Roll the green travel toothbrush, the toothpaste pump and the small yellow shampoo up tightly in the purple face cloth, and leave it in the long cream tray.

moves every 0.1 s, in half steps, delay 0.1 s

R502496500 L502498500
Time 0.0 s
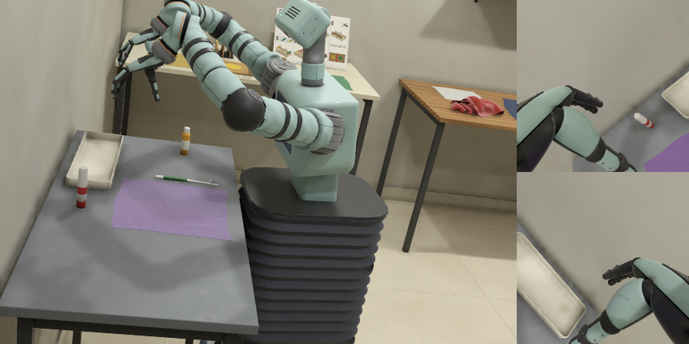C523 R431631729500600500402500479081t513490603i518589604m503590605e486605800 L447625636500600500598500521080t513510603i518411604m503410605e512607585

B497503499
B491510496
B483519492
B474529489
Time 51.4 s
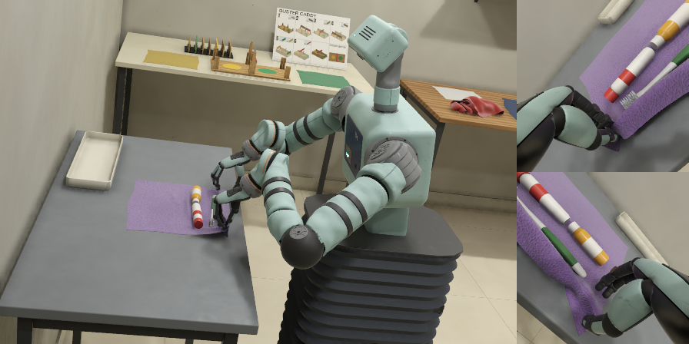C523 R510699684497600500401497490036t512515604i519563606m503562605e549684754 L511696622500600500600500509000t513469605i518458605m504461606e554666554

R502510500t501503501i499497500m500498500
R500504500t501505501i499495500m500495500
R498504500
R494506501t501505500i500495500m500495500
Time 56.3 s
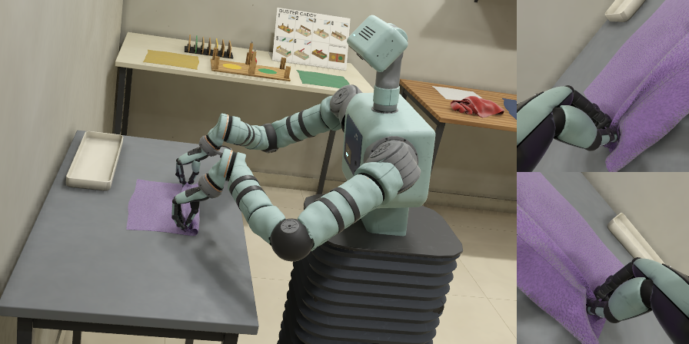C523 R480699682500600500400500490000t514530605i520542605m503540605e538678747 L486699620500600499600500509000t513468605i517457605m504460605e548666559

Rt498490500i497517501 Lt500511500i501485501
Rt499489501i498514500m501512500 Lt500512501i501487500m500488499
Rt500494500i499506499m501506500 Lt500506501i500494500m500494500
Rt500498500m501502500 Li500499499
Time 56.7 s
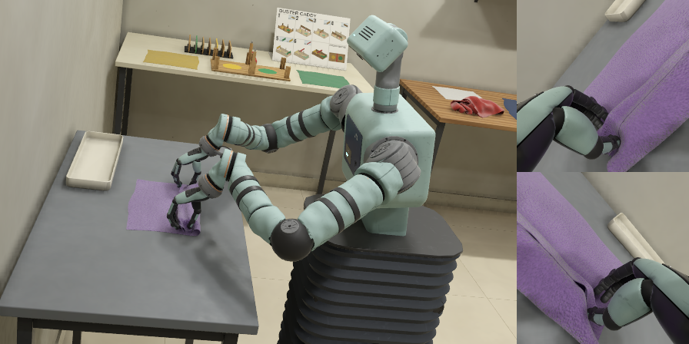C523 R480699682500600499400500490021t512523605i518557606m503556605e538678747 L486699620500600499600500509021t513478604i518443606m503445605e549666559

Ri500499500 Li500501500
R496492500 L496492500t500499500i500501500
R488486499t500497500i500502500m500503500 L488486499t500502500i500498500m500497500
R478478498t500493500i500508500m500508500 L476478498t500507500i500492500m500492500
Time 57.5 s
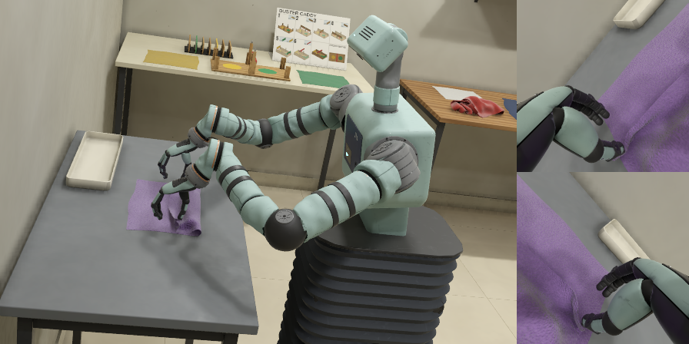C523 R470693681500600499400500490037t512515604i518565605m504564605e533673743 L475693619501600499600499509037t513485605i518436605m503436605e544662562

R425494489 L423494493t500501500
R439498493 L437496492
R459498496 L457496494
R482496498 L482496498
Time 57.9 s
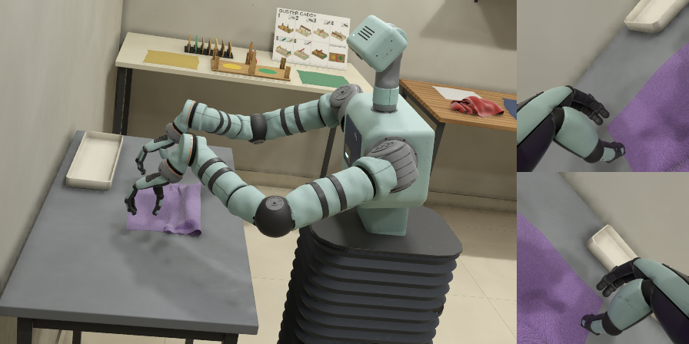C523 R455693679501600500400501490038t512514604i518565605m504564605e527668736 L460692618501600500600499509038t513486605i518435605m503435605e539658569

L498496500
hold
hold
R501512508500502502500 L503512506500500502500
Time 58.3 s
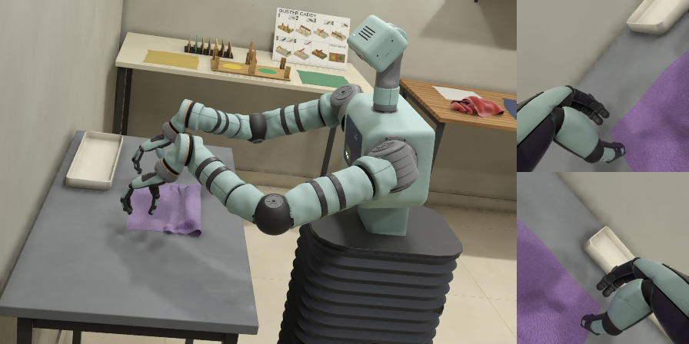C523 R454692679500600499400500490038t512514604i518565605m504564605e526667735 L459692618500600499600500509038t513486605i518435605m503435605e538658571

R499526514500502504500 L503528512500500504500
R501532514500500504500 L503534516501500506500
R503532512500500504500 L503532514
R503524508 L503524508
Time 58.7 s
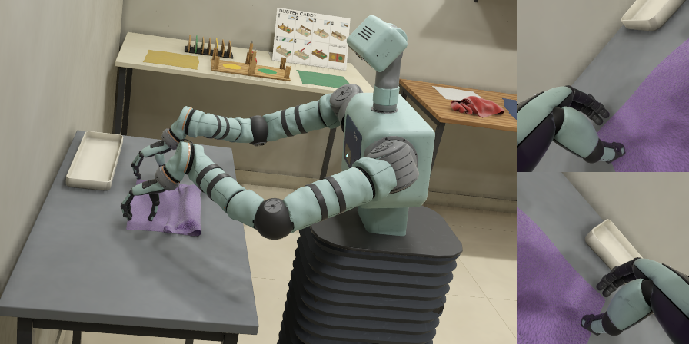C523 R453699681498600500400498491038t512514604i518565605m504564605e528669736 L459699620498600500600502509038t513486605i518435605m503435605e539661572

R502514504t500503500i500497500m500497500 L504514502500500502500t500497500i500503500m500503500
R504504500t500506500i500495500m500495500 L506506499t500495500i500505500m500505500
R506504499t500505500 L506504499t500495500m500505500
R506504501t500504500i500495500m500495500 L506504499t500496500i500505500m500505500
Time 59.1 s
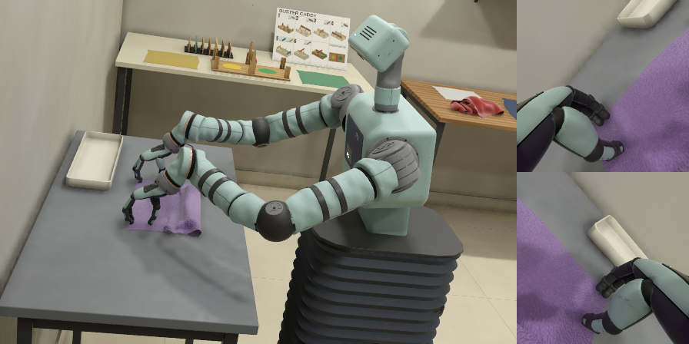C523 R454701682497600500400497491032t512517604i518561605m504561605e529671737 L459701621497600500600503509031t513483604i518438605m503438605e539663572

R508504501t501504500i500495500m500495500 L508504499t500496500i500505500m500505500
R510504501i500495500m500495500 L512504499t500496500i500505500m500505500
R512504501t500503500i500495500m500495500 L512504501t500497500i500505500m500506500
R512504501t500502501i500495500m500495500 L512504501t500498501i500505500m500506500
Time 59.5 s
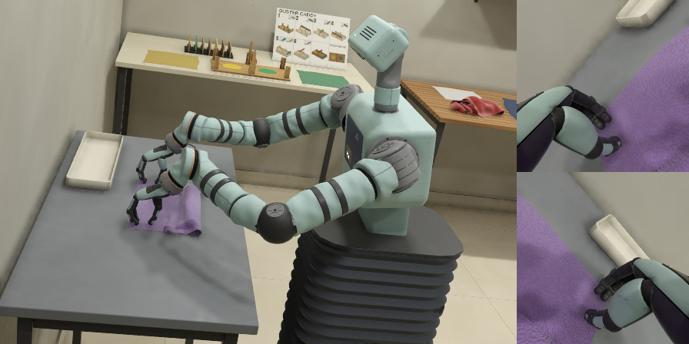C523 R455701682497600500400497491020t512523604i518556605m504556605e530672738 L461701621497600500600503509019t513476604i518444605m503444605e540664572

R512504501t500501501i500495500m500495500 L512504499t500499501i500505500m500506500
R512504501t500501501i500495500m500495500 L512504499t500499501i500505500m500505500
R510504501t500501501i500495500m500495500 L510504499t500499501i500505500m500505500
Rt500501501i500495500m499495500 Lt500499501i500505500m500505500
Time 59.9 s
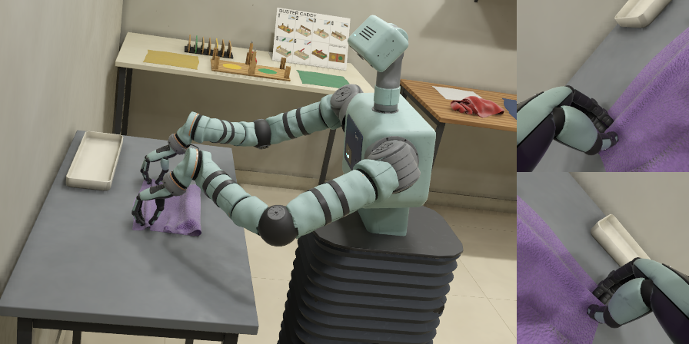C523 R457701682497600500400497491009t513529604i518550605m504550605e531673739 L463701621496600500600504509007t513470604i518450605m503451605e541664570

R504502500t500501501i500495500m499495500 L504502500t500498501i500505500m500505500
R506494499t500502501i500495500m500495500 L504494500500500498500t500497501i500506500m500506500
R508484499500500498500t500503500i500495499m500495500 L506486499t500495500i500507499m500506499
R510474501502500496500t500504500i500494499m500495500 L510474501500500496500t500494500i500507499m500506500
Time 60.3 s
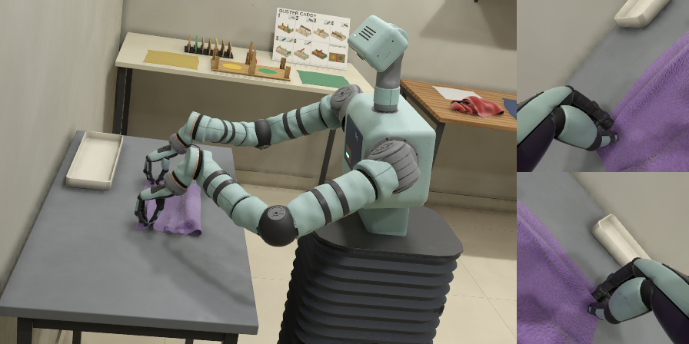C523 R458700682497600500400497491000t513531605i518545606m503544605e531673739 L464700621497600500600503509001t513469605i518455606m503456606e541664570

R512468501502500496500t500505500i500495499m500495500 L514468501502500496500t500493499i500506498m500505499
R510476501t500506500 L512476501t500492499
Rt500508499i500495498 L506490501500500498500t500490497i499506498
Rt501514495i499492496m501494497 Lt501480492i497512495m501507496
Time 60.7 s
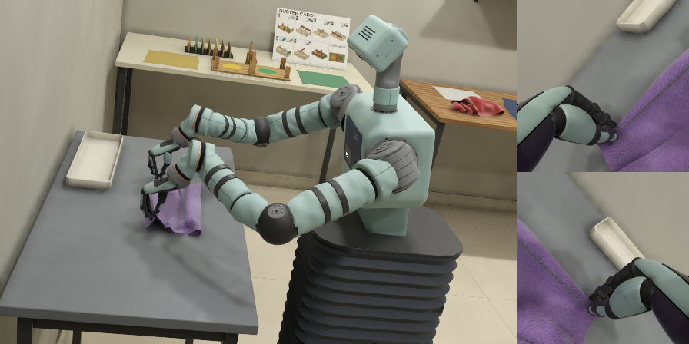C523 R460696683499600500400499491000t512532606i518542606m503541607e530671740 L466696621499600501600501509000t513467606i519457606m503460606e541663569

Rt503524490i498485493m501491495 L500498500t503471486i497519491m502510494
Rt504531484i496480490m501488493 Lt503469484i498520490m502511494
Li500521490m502510494
hold
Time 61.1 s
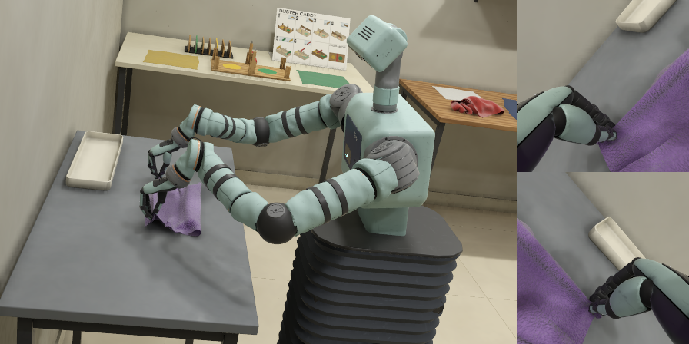C523 R460696682499600500400500491000t512533605i518541605m504540606e530671740 L465696621500600500600500509000t513466605i517457606m502462605e540662569

hold
hold
hold
hold
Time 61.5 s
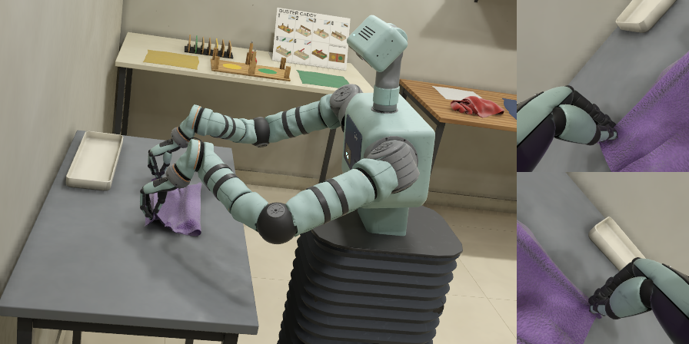C523 R460696682500600500400500491000t511534605i518538604m504540606e530671739 L465696621500600500600500509000t514466605i518457606m503461605e540662570

hold
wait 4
R502496500
hold
hold
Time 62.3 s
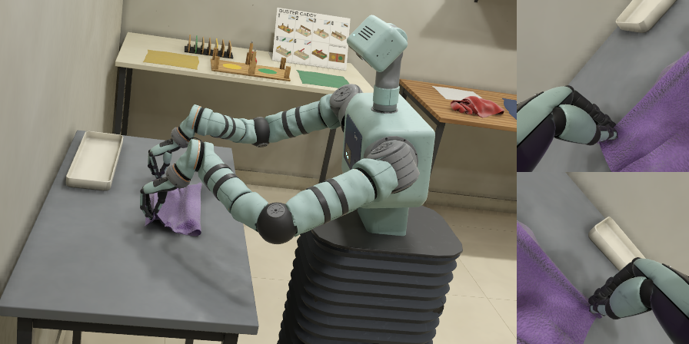C523 R460696682499600501400500491000t511533605i518538604m504540606e530671739 L465696621500600500600500509000t514466605i518457606m503461605e540662569

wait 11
R510484501 L510484499
R520470502 L520470500
R530456503 L530458501
R541448504e495486516 L539450505
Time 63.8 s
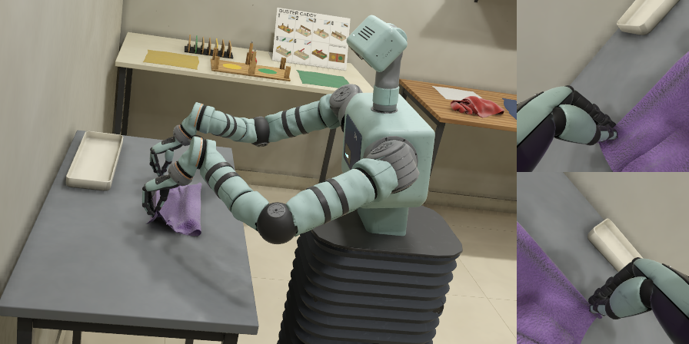C523 R461693682499600500400499491000t511534605i518538604m504540606e530671740 L467693621500600500600500509000t514466605i518457606m503461605e540662568

R555450505 L553452505
R565460508500500498500 L563460506
R573476507 L571476508
R575490507 L575492507
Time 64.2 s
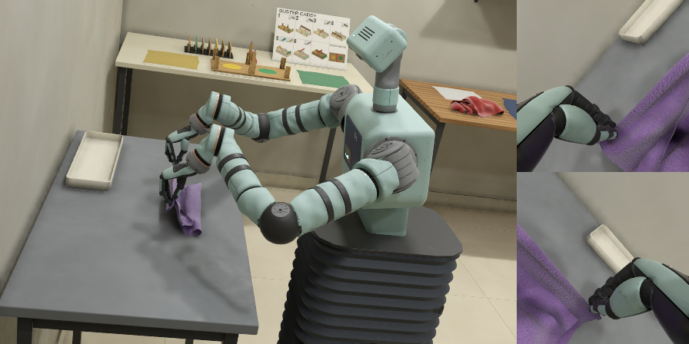C523 R472684684499600500400499491000t511534605i518538604m504540606e531669745 L478684622499600500600501509000t514466605i518457606m503461605e542659564

R571510508 L571510506
R563526506 L563526506
R549536506 L549536504
R535540505 L534540503
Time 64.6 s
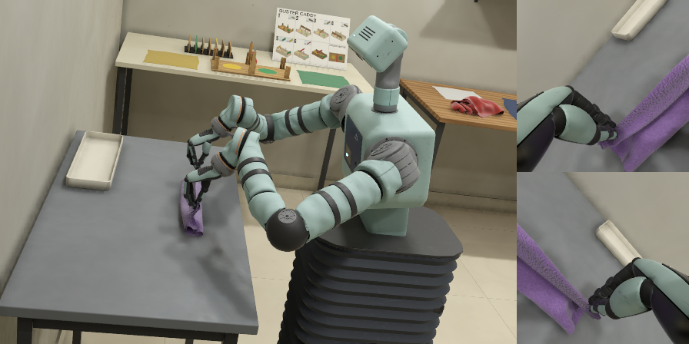C523 R487686685499600500400499491000t511534605i518538604m504540606e536672751 L492686624499600500600501509000t514466605i518457606m503461605e546661559

R522540502 L518538502
R510536501 L510536501
R504528500 L506528499
R502520500t505529485i497485491 L502518500t503470485
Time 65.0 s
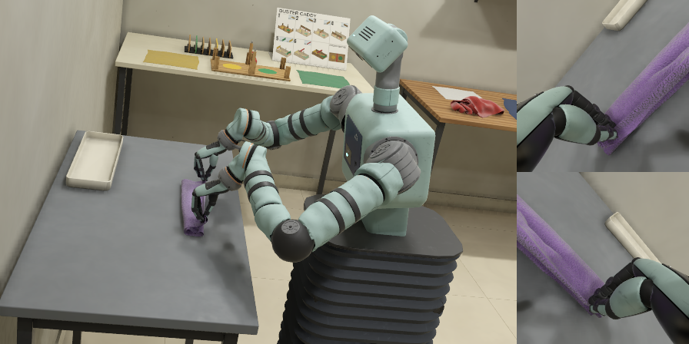C523 R492695685500600500400500491000t511534605i518538604m504540606e541677753 L497695624500600500600500509000t514466605i518457606m503461605e549667559

R502508500t504520491i498492496m500495496 L502510500t501479491i499512495m501503497
Rt502503497i500507500m499509500 Lt500498497i500497500m500490501
R502498502t501490500i500515502m500513500 Lt499511499i499488499m500484500
Rt502487500i500518501m500512500 Lt498514499i498487500
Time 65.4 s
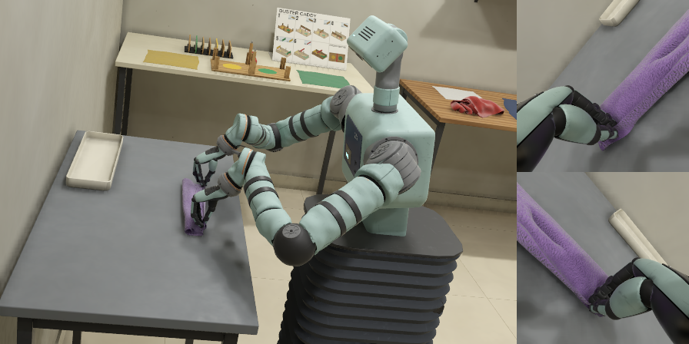C523 R492698685500600500400500491000t511534605i518540604m504542606e542679753 L497698624500600500600500509000t515465605i521456606m504459605e550668559

Rt502486500i499516500m500511499 Lt498515500i498486499m500488500
Rt501493500i499507500m500506499 Lt499507500i498489499m500494500
Rt500498500i500502500 Lt500502500m500497500
Ri500499500m500501500 Lt500499500
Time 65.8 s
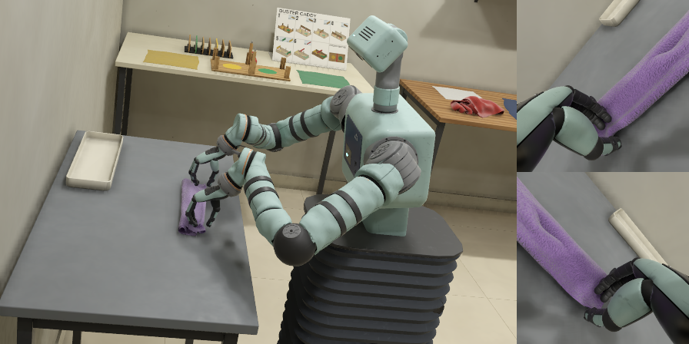C523 R492698686500600500400500491023t513521604i518558605m504556605e542679753 L497698624500600500600500509023t512479604i518442605m504444605e550668559

R506500499 L506500499i500502500
R512504501i500499500 L512504501i501504501
R524506502 L524508502i501504501
R536506503 L536506503
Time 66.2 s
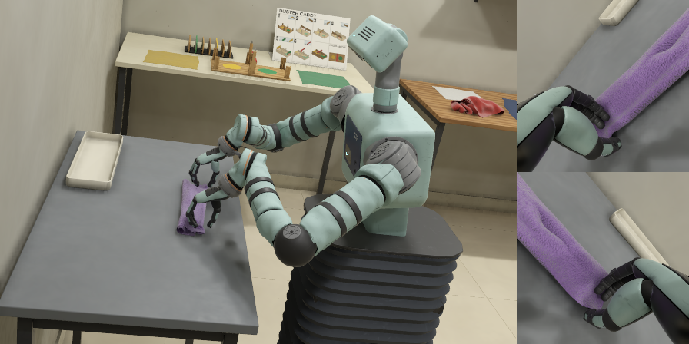C523 R493699686500600500400500491023t513521604i518557605m504557605e543679753 L498698624500600500600500509024t513478604i517441605m503443605e551669558

R547500504 L547500504
R551492505 L549492506
R541476504 L539476505
R520460500t500497500i500503500m500503500 L522460502t500504500i500497500m500497500
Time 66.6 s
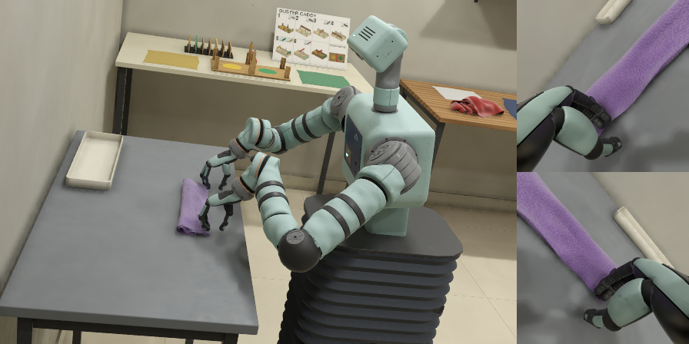C523 R502699686500600500400500491023t513521605i518557605m504557605e547681755 L507699625499600500600501509022t512478604i518443605m503443605e553671557

R488460495t500492500i500509500m500508500 L490460495t500509500i500491500m500491500
R457468488t500487500i500514500m500514500 L459468486t500514500i500486500m500486500
R434478484t500483500i500517500m500516500 L438478479t500517500i500483500m500484500
R428484484m500512500 L430484478i500488500m500488500
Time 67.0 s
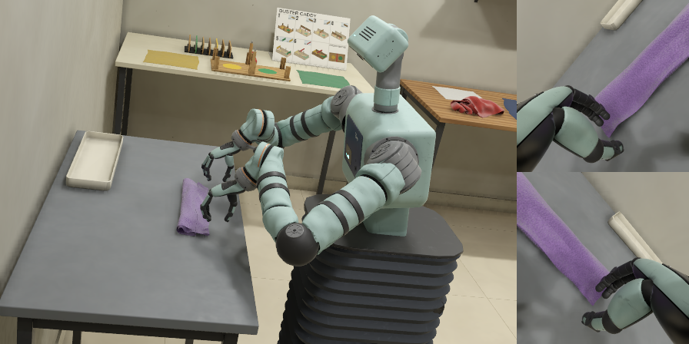C523 R500692685500600500400500491036t513515605i518564606m503564605e542678753 L505692624500600500600500509037t512485604i518435605m503435605e551666557

R441488487m500507500e479494472 L442488483
R459490492 L461490487
R480492496 L481494494
hold
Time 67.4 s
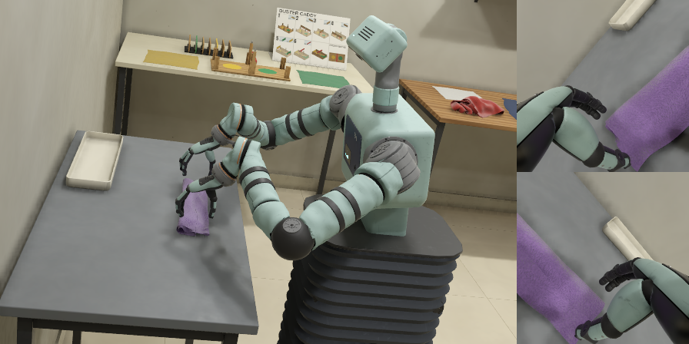C523 R487690683501600500400501491061t513503605i518576605m503576605e537676748 L492690620501600500600499509061t512498604i518424605m503424605e549664557

hold
hold
R504500502t500503500i500498500m500497500 L504500502t500496500i500502500m500503500
R508504503t500508500i500492500m500492500 L508502501t500490500i500508500m500508500
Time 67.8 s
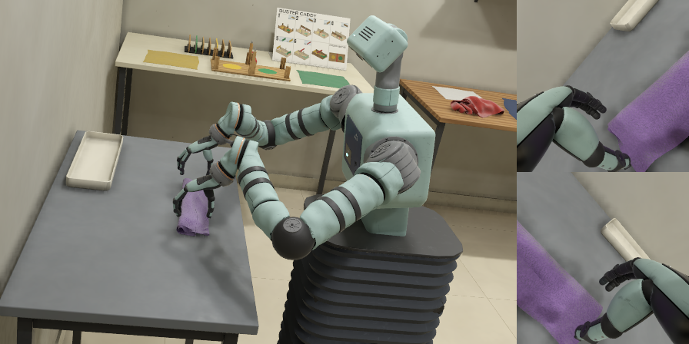C523 R486689683500600500400500491062t513502605i518576605m503576605e536676747 L492690620500600500600500509062t512498604i518424605m503424605e549664557

R512506503t500512500i500489500m500488500 L510504503t500487500i500512500m500512500
R512506503t500512500i500489500m500488500 L512506505t500488500i500511500m500512500
R512506503t500511500i500488500m500488500 L512508505t500489500i500512500m500512500
R512508503t500510500i500488500m500488500 L512508503t500490500i500512500m500513500
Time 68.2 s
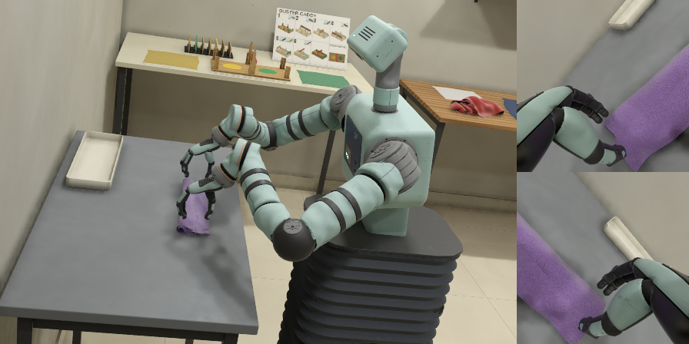C523 R488691683500600500400500491041t513512605i518566606m503566605e538677748 L493691620500600500600500509040t512487604i518434605m503434606e549665557

R512508503t500510500i500489500m500495500 L512508503t500491500i500511500m500508500
R512508505t500509500i500494500m500494500 L512508503t500492500i500506500m500506500
R512508505t500504500i500496500 L512508503t500497500i500503500
R512510503t500500499m500499500 L512510503t500497500m500502500
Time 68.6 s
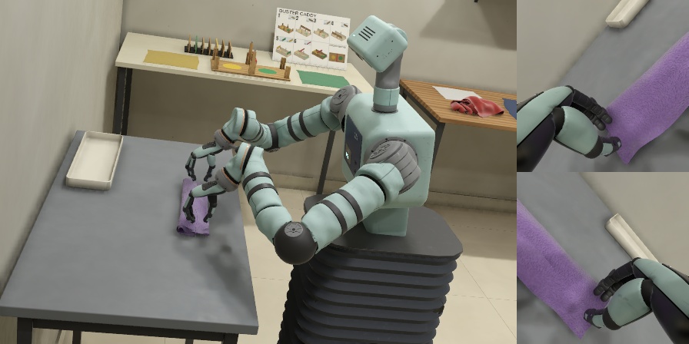C523 R490694684500600500400500491019t513523605i518554606m503556606e540678750 L495694621500600500600500509018t512477604i518446606m503446606e550667557

R508516501t500505499i500495499m500497499 L508514503t501497499i500504499m500503499
R506520501t500502500i500500499m500499500 L506520501500502500500t500499500i500501500m500501500
R508520501i500501500 L508522501
R510518501 L512518501
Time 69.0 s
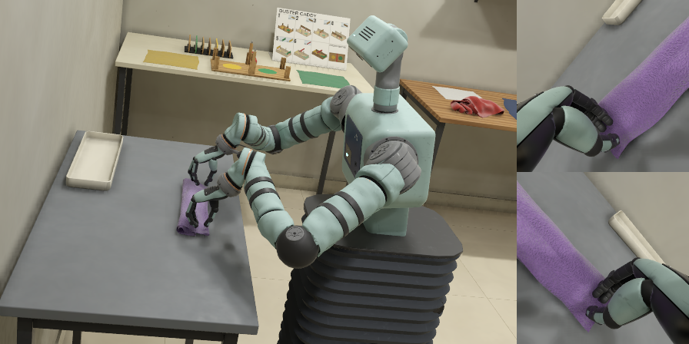C523 R492698684500600500400500491012t513527604i518550605m503552605e542680751 L497697622500600500600500509012t513473604i518449605m503448605e552669557

R520510502 L520510502
R531504505 L530504501
R539500507 L538500503
R543500506 L542498502
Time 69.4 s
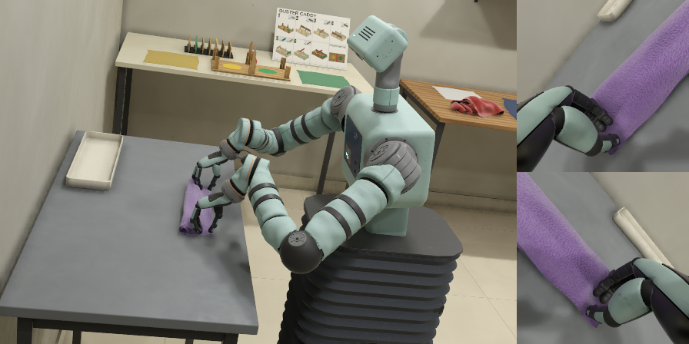C523 R495700685500600500400500491013t513527605i518553606m503552605e545682752 L501701622500600500600500508013t513474604i518448606m503448606e555671556

R543500506i500499500 L544498502
R543500508 L544498502
R541494508 L540494502
R537486505 L534484503
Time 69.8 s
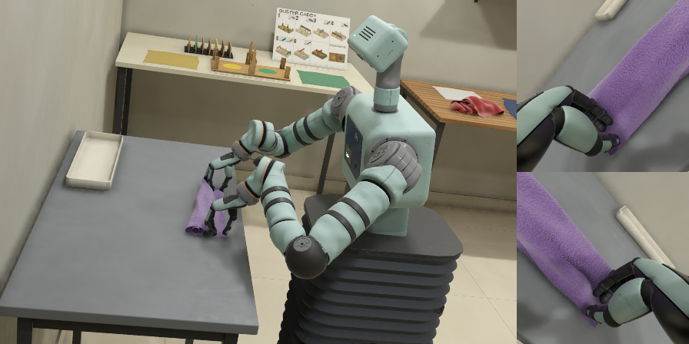C523 R504700686499600500400499491013t513527605i518552606m504552605e549684754 L510701622500600500600500508013t513474604i518448606m503448605e558673554

R522468502 L520466502
R502452500500500500500t500498500i500502500m500502500 L502452500t500502500i500497500m500497500
R469458495t500492500i500508500m500508500 L470460497t500508500i500491500m500492500
R441472487t500487500i500514500m500513500 L439472493t500513500i500486500m500488500
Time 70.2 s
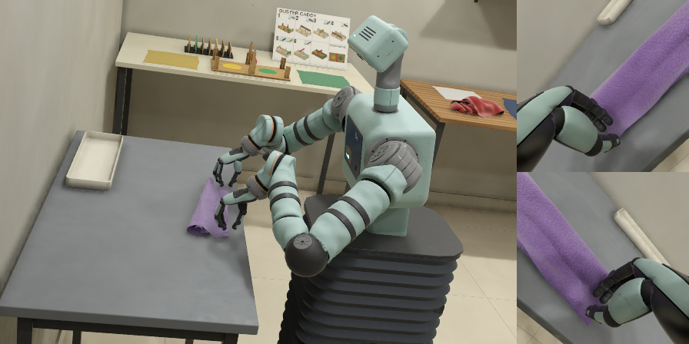C523 R509695687499600500400499491013t513526605i518552606m503553606e548683754 L515694622500600500600500508014t513474604i518448606m503448606e556670554

R424482485t500483500i500517500m500516500 L423482491t500517500i500483500m500487500
R422486485t500482500i500518500m500517500 L421486491t500518500i500483500m500485500
R432488486 L431488492m500486500
R447488489 L447488493
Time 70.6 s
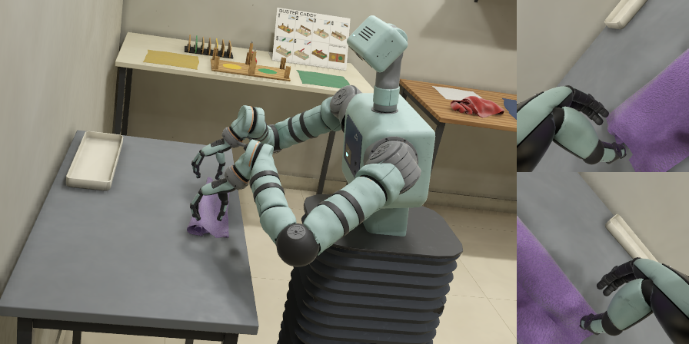C523 R493691684500600500400501491047t513510605i518570606m503569606e540679749 L499691621501600500600499508046t513490605i518430606m503433606e551666556

R471492495 L472492497
R492494499
Rt500499500
hold
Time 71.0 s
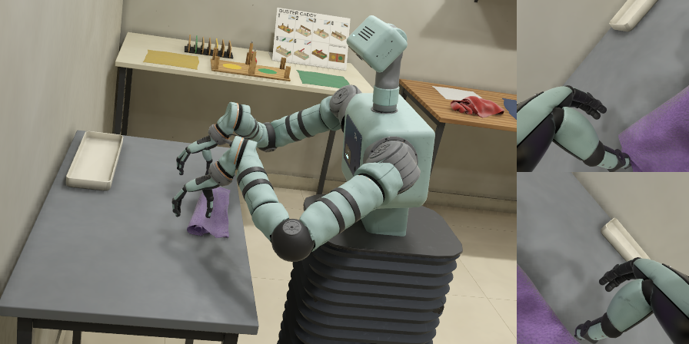C523 R485689683500600500400500491061t513503605i518576606m503576606e537677746 L491689620500600500600500508061t513498605i518424606m503423606e549665558

R504498500t500502500i500499500m500497500 Lt500497500i500501500m500503500
R510500501t500504500i500496500m500495500 L508500503500500502500t500495500i500503500m500505500
R520504500498500502500 L514502505
R528504501498500504500t500504500i500496500m500495500 L523504506500500502500t500495500i500503500m500505500
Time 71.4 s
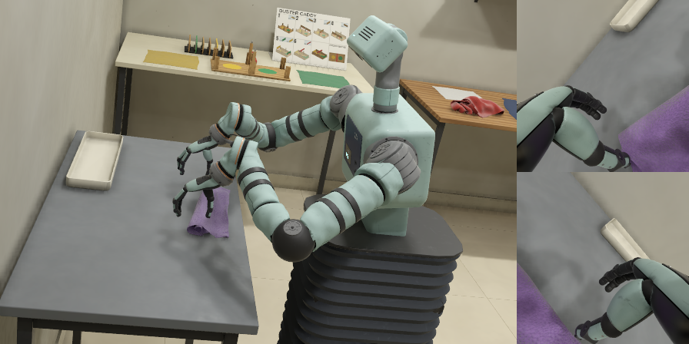C523 R486690683500600500400500491058t513504605i518575606m503574606e537677747 L492690620500600500600500508058t513496605i518425606m503426606e549666558

R530506503501500506500t500504500i500496500m500495500 L527506508498498502500t500496500i500503500m500505500
R533506505501500506500i500496500m500495500 L527506508t500496500i500503500m500505500
R533506505498500504500t500504500i500496500m500495500 L527506508500500502500t500496500i500503500m500506500
R532506503498500504500t500504500i500496500m500494500 L527506508500500504500t500496500i500504500m500506500
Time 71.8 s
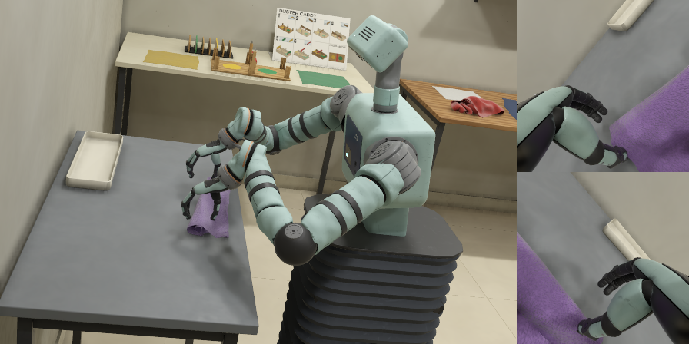C523 R492692683496600500400496491048t513508605i518570606m503568606e541680749 L497691621498600500600502509048t513491605i518429606m503431606e551667558

R532506501500500504500t500504500i500495500m500494500 L527508508t500496500m500506500
R532506503500500504500t500504500i500495500m500494500 L527508508500500502500t500496500i500504500m500506500
R532506503500500504500t500504500i500495500m500494500 L525506508t500496500i500505500m500506500
R530508503500500504500t500504500i500494500m500494500 L525508508500500502500t500496500i500505500m500506500
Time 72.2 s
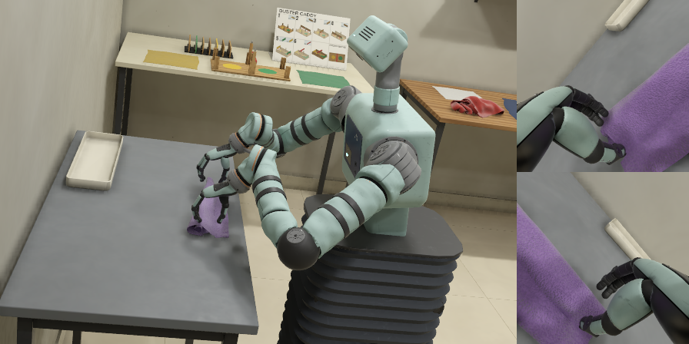C523 R499693684492600499401492491038t513512605i518565606m504561606e545683751 L502694623496600500599504509038t513487605i518433606m503438606e553670557

R526512502500500504500t500504500i500494500m500494500 L523512506t500496500i500506500m500506500
R518522500t500505500i500494500m500494500 L514520505t500496500i500506500m500506500
R508528501t500505500i500494500m500494500 L506528501498500500500t500496500i500507500m500506500
R502524502t500506500i500494500m500494500 L502524500t500495500i500507500m500506500
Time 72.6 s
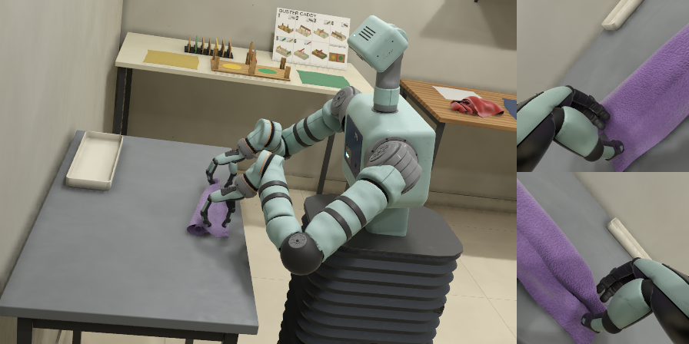C523 R504697684489599499401489491027t513517605i518558606m504554606e550686753 L506697624495600500599505509027t513483605i518439606m503446606e555673557

R502514500t500505500i500494500m500498500 L502514500t500495500i500507500m500502500
R506504499t500506500 L506506501502500498500t500495500i500506500
R508504501t500503500i500501500m500505500 L508504501i500500499m500495500
R508504501500500498500t500502500 L508502501500500496500m500496499
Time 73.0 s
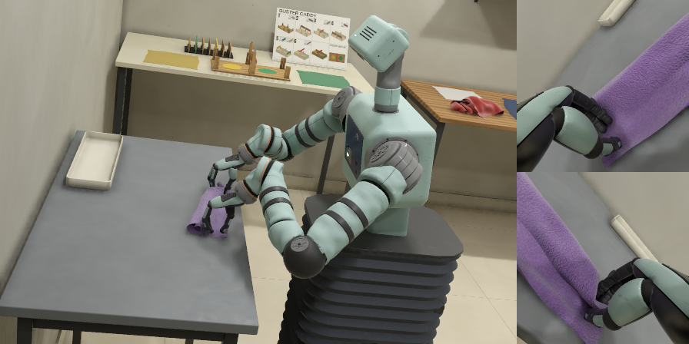C523 R505700684489599499401489491015t513523605i518552606m504550606e551686754 L507701624495600500599505509015t513477604i518447606m503450606e556674557

R508502501500500496500i500504499 L508502501t500501500m500496499
R510502501499500494500t500494500i500507498m500506499 L510502501t500506500i500495500m500495499
R512502501t500495501i500503499m500502500 L512502501i500497500m500497500
R512500501502500496500t500488500i500508499m500508499 L512500501500500498500t500514501i500493500m500492500
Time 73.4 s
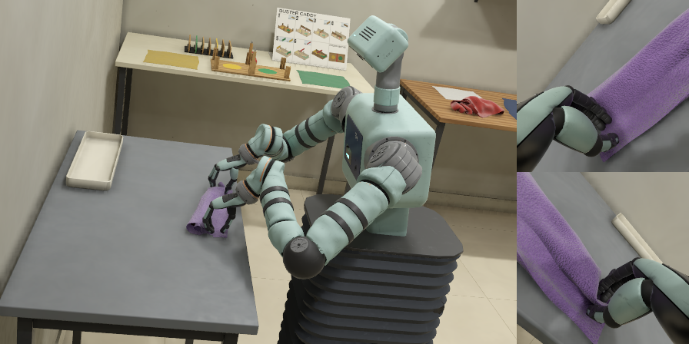C523 R506701684492600499401492491016t513527604i518556605m504555606e552687754 L508701624497600500600503509015t513473603i518445605m503445605e556675557

R512500501502500496500t500489501i499504500m500504500 L512500501t500512502i500497501m500497501
R510500499t500483500i499509500m500508500 L512500501t500517501i500492500m500493500
R510500499500500498500t500487500i499505500m500503500 L512500501t500513501i500497500m500498500
R512500501t500483500i500509500m500507500 L512502501t501518500i500491500m500493500
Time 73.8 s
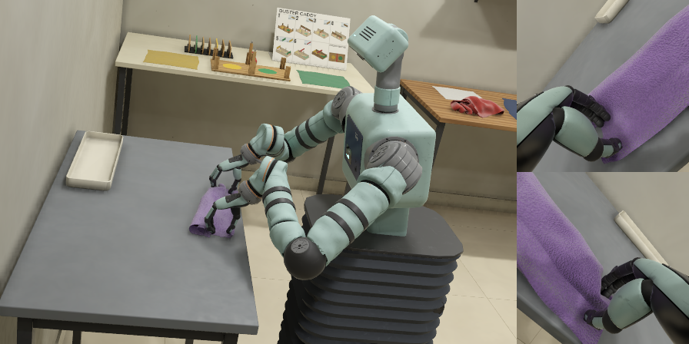C523 R508701685494600499401494491031t513519604i517564604m503561605e552688753 L510701624498600500600502509028t513481604i518440605m503440605e557675557

R512500501500500498500i500503500m500503500 L510502501t501511500i500496500m500498500
R510500501t501484499i501507500m500508500 L510502501t501515499i500490500m500493500
R508500501t501489499i501502501m500505500 L510502501t500510499i500495500
R508500501t501487498i501508500m500509500 L510502501t500515498i500489500m500488500
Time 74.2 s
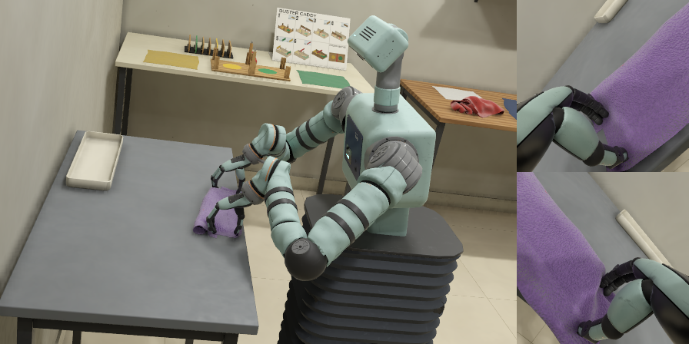C523 R510701685496600499400496491053t512504604i517571605m503567605e553688753 L512701625498600500600502509046t513493604i518433605m503435605e557675557

R508498501t500495500i500507500m500508500 L510500501t500513498i500489499m500487500
R506492499t500504501i500506500m500508500 L506492501500500500500i500489499m500487500
R502482500t499508502 L502482500t500505500m500490500
R496466500t500506501i500499500m500500501 L498468500t499494502i500502501m500498500
